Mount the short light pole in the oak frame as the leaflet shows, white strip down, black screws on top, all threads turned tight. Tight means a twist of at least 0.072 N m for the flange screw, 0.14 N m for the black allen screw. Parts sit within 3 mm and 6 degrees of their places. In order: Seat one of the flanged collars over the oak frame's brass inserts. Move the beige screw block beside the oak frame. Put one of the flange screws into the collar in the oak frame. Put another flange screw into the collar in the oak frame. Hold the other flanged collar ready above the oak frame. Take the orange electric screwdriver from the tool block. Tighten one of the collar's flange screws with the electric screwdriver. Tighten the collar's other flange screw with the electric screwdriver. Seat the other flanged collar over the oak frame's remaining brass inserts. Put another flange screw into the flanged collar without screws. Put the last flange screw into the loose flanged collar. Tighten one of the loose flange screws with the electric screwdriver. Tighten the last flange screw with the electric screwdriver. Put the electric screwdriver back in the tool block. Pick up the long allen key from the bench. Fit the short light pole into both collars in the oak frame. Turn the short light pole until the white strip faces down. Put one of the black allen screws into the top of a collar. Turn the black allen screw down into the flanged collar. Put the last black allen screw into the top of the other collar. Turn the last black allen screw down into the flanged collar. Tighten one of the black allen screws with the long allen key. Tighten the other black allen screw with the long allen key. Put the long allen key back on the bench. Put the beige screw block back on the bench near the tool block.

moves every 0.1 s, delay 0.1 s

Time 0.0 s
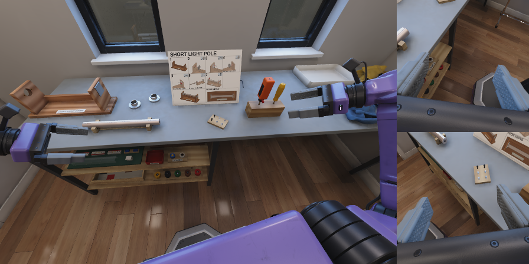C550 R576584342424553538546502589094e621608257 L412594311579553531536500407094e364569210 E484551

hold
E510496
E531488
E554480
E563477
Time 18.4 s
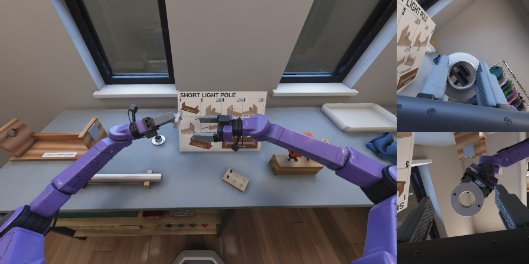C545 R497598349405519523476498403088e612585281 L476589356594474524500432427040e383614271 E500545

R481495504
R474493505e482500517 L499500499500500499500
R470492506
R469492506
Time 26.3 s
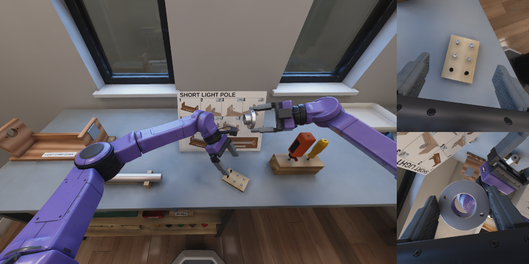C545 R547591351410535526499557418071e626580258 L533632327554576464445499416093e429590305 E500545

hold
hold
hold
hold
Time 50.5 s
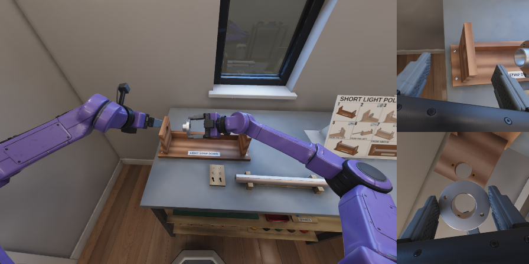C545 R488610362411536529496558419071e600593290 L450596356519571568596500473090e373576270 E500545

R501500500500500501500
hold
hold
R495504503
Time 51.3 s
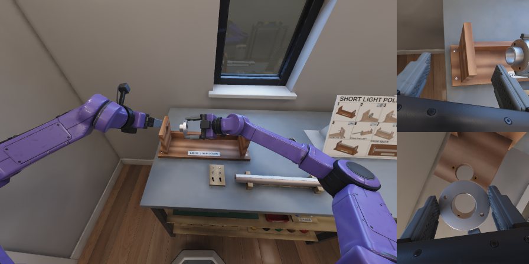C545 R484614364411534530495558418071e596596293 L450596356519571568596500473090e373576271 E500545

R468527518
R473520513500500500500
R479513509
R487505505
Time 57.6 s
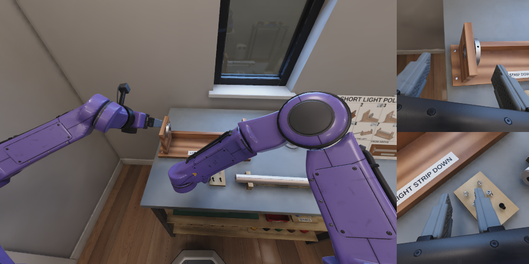C545 R511641332546567558581495442034e546545295 L450596356519571568596500473090e373576271 E500545

hold
hold
R502503503499503501482
R505506505499507502500
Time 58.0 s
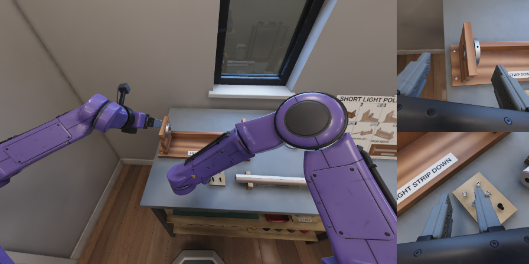C545 R511641332546567559581495442034e545545295 L450596356519571568596500473090e373576270 E500545

R509510509499511503500
R511513511499512504500
R510515511499510504500
R507514508499507503500
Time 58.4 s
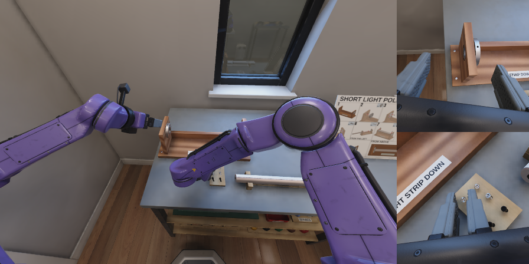C545 R514645336551569551573497432016e547549297 L450596356519571568596500473090e373576270 E500545

R505510505
R503506502
hold
hold
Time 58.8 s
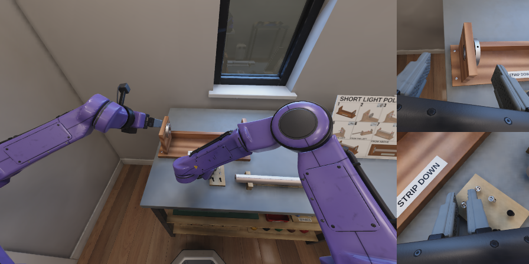C545 R516648337552571548570498429016e548553299 L450596356519571568596500473090e373576270 E500545

hold
R500500500500500500483
hold
hold
hold
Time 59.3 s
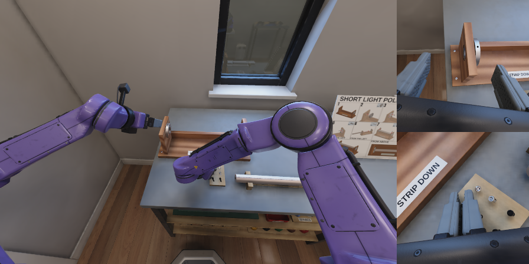C545 R516648337552571548570498429008e548553299 L450596356519571568596500473090e373576270 E500545

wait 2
R499496500
R498492500
R495486501500499503500
R493483505500498506500
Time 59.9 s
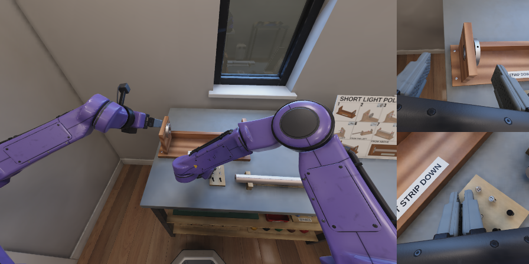C545 R516647337551571548570498429008e548552298 L450596356519571568596500473090e373576270 E500545

R487483513500497513500
R483485522500495520500
R478488530501494526500
R476491534501492530500e546514504
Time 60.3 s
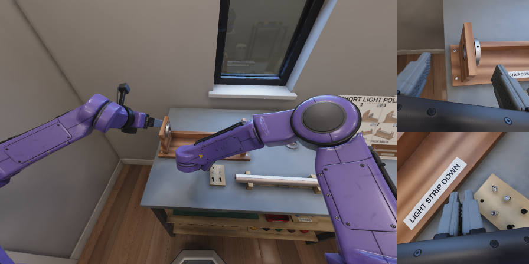C545 R510641343535579550572511432008e556550298 L450596356519571568596500473090e373576271 E500545

R475492535501492531500e546520503
R474491535501491532500e544525502
R474491535501491532500
R474490535501492532500
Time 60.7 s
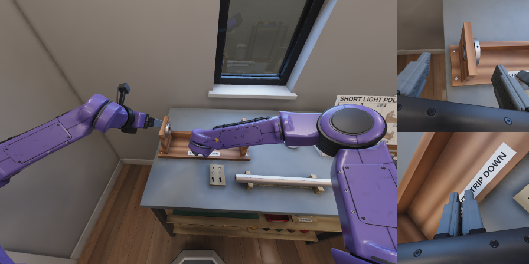C545 R501637356497585553569540440008e573556299 L450596356519571568596500473090e373576270 E500545

R474489535501492532500
R474488535501492532500
R475487534501491532500
R475487532501491532500
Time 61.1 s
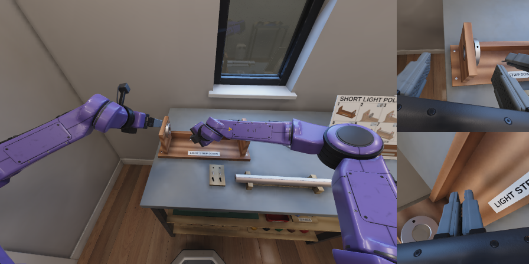C545 R491633369459575552553566446008e583569300 L450596356519571568596500473090e373576270 E500545

R476486525501492532500
R476485517501492533500
R477484505501492533500
R478485496501493532500
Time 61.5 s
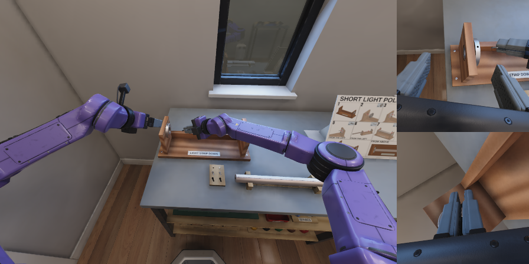C545 R482627378427551546528583452008e586585299 L450596356519571568596500473090e373576270 E500545

R480488493501494528500
R482491496501495523500
R485497503501496516500
R487502508501498510500
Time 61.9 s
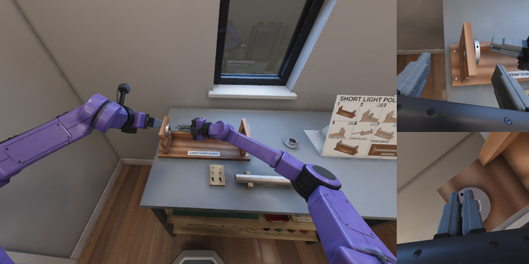C545 R475623377411523540502589454008e583606295 L450596356519571568596500473090e373576270 E500545

R490505509500499505500
R493505508
hold
hold
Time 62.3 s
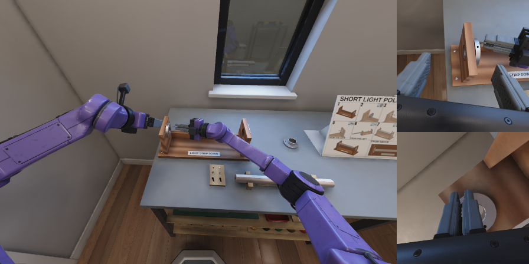C545 R472625380409517538497589454008e576613294 L450596356519571568596500473090e373576270 E500545

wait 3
R499500500
R497500500
R495500500
R494500500
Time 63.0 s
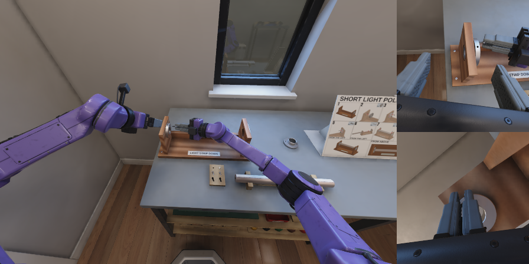C545 R471625380409517539497589454008e575613295 L450596356519571568596500473090e373576270 E500545

R494500500
R494500500
R493500500
R493500500
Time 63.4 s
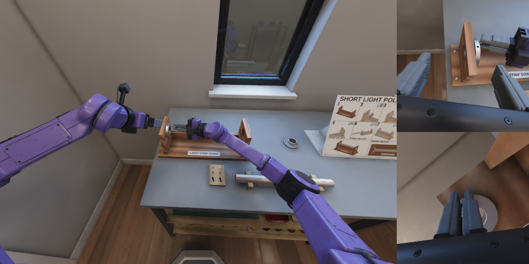C545 R469625380409517539497589454008e573613295 L450596356519571568596500473090e373576270 E500545

R493500500
R494500500
R494500500
R500500500
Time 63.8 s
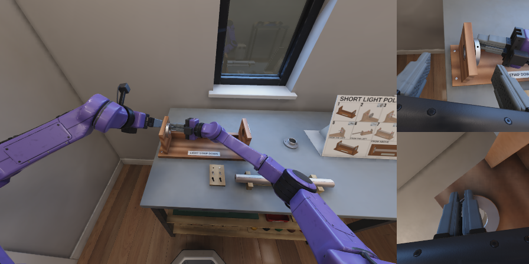C545 R466625380409517539497589454008e571613296 L450596356519571568596500473090e373576271 E500545

hold
hold
hold
hold
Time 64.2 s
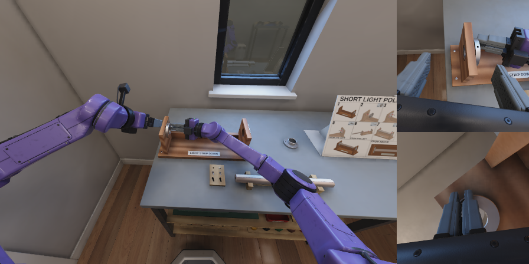C545 R466625380409517539497589454008e571613296 L450596356519571568596500473090e373576270 E500545

hold
R500500500500500500512
hold
hold
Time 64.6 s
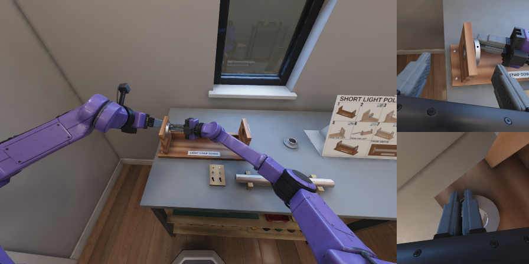C545 R466625380409517539497589454016e571613296 L450596356519571568596500473090e373576270 E500545

R500500500
hold
R502500499
R505499498
R511497491501499499500
R516494484501498497503
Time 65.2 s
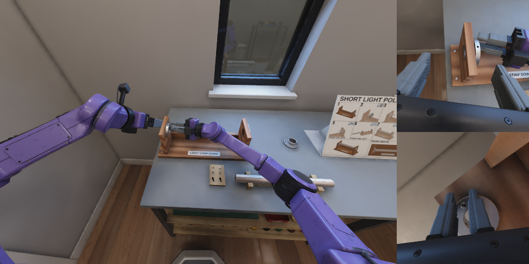C545 R467625380409517539497589454020e572613295 L450596356519571568596500473090e373576270 E500545

R519495475502495492500
R519498470504491486500
R520505469505488480500
R520509471506485476503
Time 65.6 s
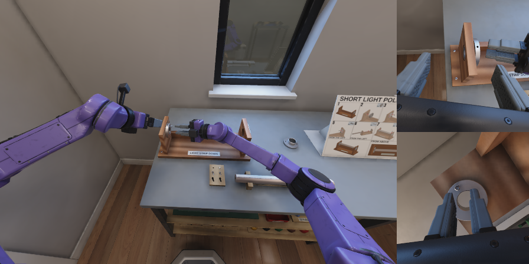C545 R473623372409525534508590457023e583608294 L450596356519571568596500473090e373576270 E500545

R521512473506483473500
R521513474506482472500
R522513475506483471500
R523513475506483472503
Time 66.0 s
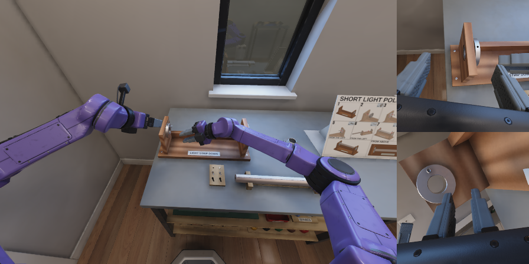C545 R481627361416551519544584469026e590595296 L450596356519571568596500473090e373576270 E500545

R524513475506483472500
R525512475506482472500
R525511475507482471500
R525511475507482471503
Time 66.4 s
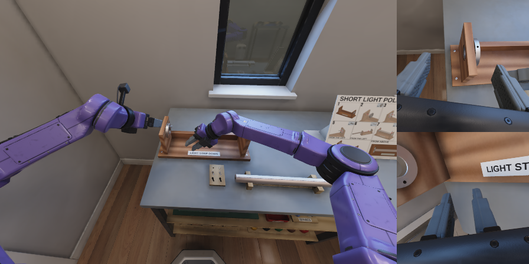C545 R489632352436577509576564488029e591583297 L450596356519571568596500473090e373576270 E500545

R525510476507483471500
R526510477506483472500
R526509478506483472500
R526509478506483472500
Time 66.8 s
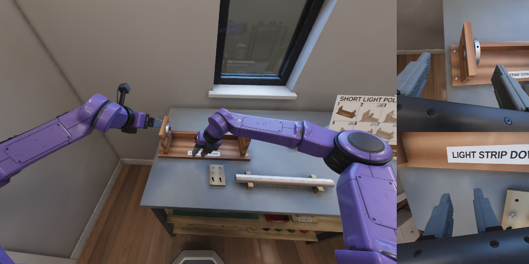C545 R498636343466594505594533511032e589571298 L450596356519571568596500473090e373576270 E500545

R525507479506483472500
R524506480506484473503
R519505484505487478500
R514504488504491484500
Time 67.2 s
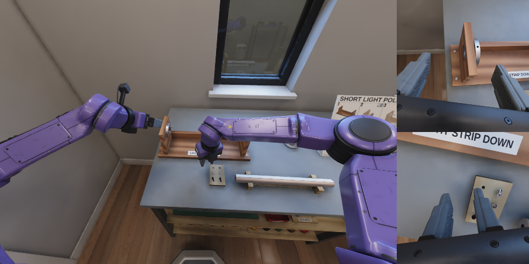C545 R508639335499600509594498533035e582561298 L450596356519571568596500473090e373576270 E500545

R508502493502495491500
hold
hold
hold
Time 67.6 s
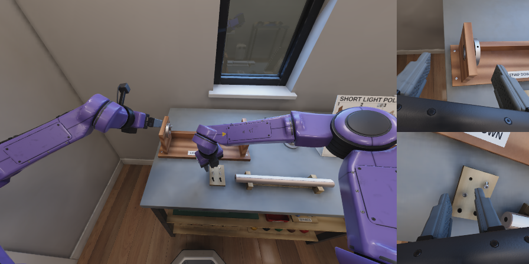C545 R512640331513598513590483541035e579556298 L450596356519571568596500473090e373576270 E500545

R501503501498500501481
R501508502497500501500
R502515503495500502500
R503519503494500502500
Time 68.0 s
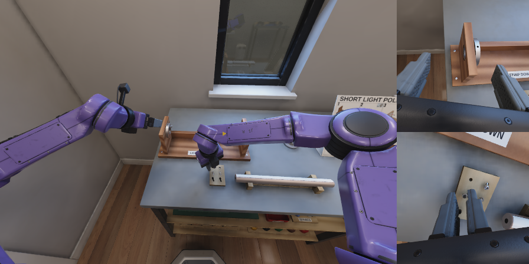C545 R512642332512599510590485541016e579557298 L450596356519571568596500473090e373576271 E500545

R504519502495501502500
R504516500497501501500
R503511498
R502506498
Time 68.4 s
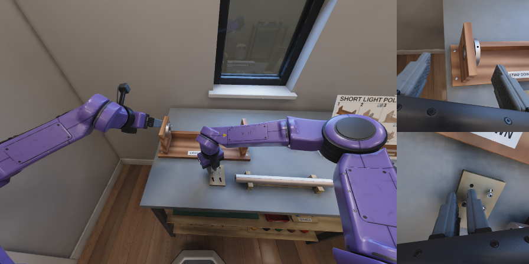C545 R513649332510599504591489541016e579562299 L450596356519571568596500473090e373576270 E500545

hold
hold
R500500500
R500500500500499500484
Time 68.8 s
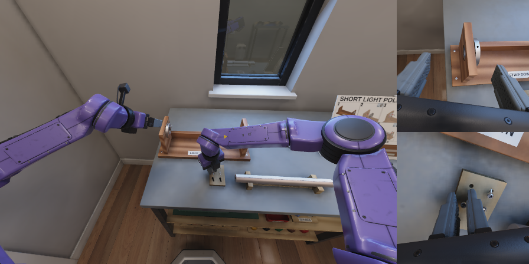C545 R513650332510599504591489541016e580563300 L450596356519571568596500473090e373576270 E500545

hold
hold
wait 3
R499496500
R498492501499501501500
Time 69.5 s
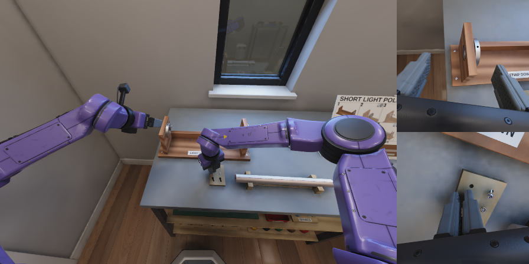C545 R513650332510599504590489542008e580563300 L450596356519571568596500473090e373576270 E500545

R495486503499502503500
R492482506498505506500
R487481509498509512500
R482484511496513518500
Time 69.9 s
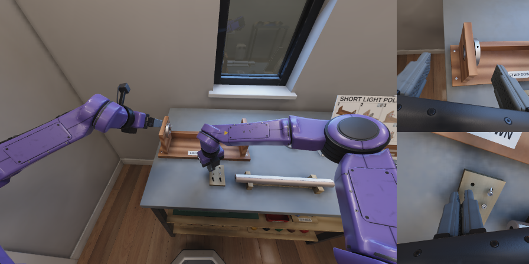C545 R512646333507600503592493539008e580562299 L450596356519571568596500473090e373576270 E500545

R478487512495515523500
R476489513494517526500
R475489514494518527500
R475489515494518527500
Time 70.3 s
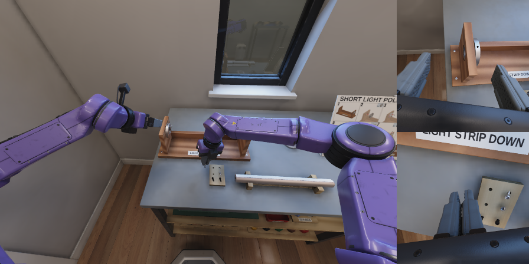C545 R504640337480598498596520522008e586568298 L450596356519571568596500473090e373576270 E500545

R475488515495518527500
R476488515495518527500
R476487516494519527500
R476487516494518527500
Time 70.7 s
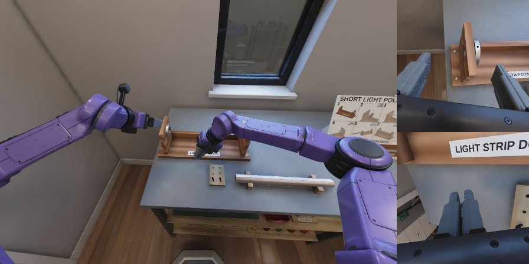C545 R495636343448585500585552497008e593579296 L450596356519571568596500473090e373576270 E500545

R476486517494518527500
R477486517495518527500
R478486517495519527500
R479486517495519527500
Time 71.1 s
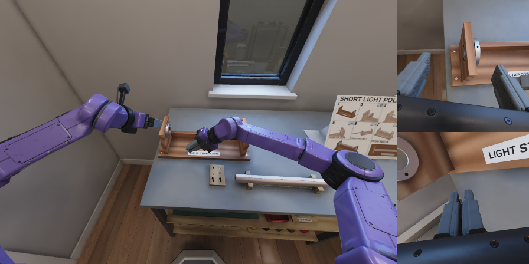C545 R486630350423563510559576475008e595589294 L450596356519571568596500473090e373576270 E500545

R479485517494519528500
R479485518494518527500
R480488518495516524500
R482492519496514520500
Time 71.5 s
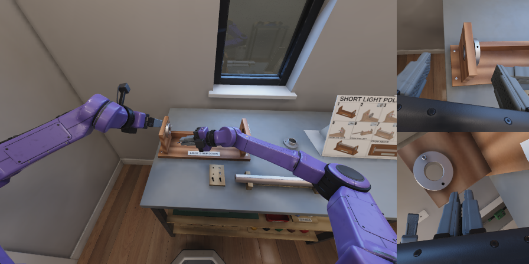C545 R478625356410535527522588459008e595601292 L450596356519571568596500473090e373576270 E500545

R484498518497510514500
R487502517499506508500
R491504514500502504500
R494504510
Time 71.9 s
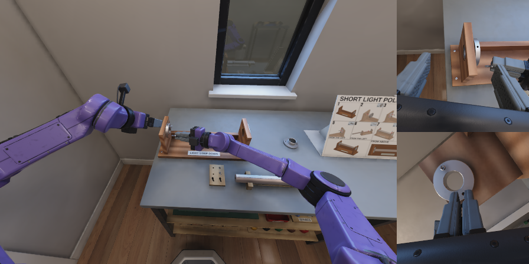C545 R472624364410518538498589454008e589609291 L450596356519571568596500473090e373576270 E500545

hold
hold
hold
hold
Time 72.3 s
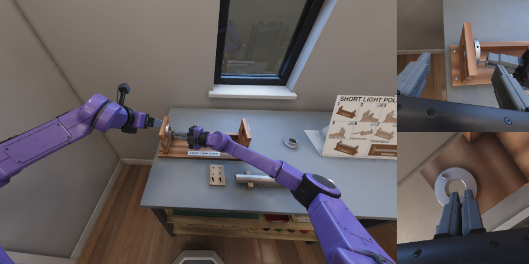C545 R471625366409517539497589454008e585612291 L450596356519571568596500473090e373576270 E500545

R498500500
R496500500
R495500499500500499500
R495501499
R495500500
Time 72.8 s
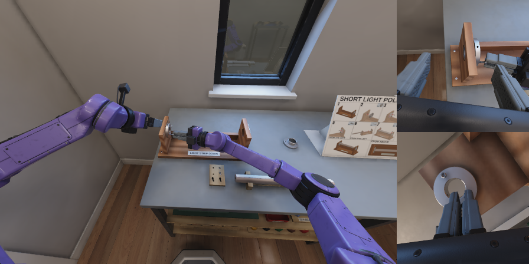C545 R470625366409517539497589454008e585612292 L450596356519571568596500473090e373576270 E500545

R495500501
R495500501
R494500500
R494500500
